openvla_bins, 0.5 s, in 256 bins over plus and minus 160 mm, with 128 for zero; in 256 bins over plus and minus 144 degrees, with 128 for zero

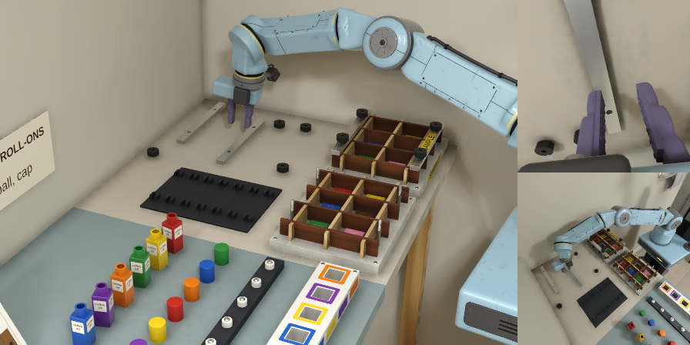R -29 -112 1894, -8 86 51, -92 -26 30, 28. Camera 855, 1 -88 -48

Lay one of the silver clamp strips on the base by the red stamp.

150 122 136 127 129 125 99
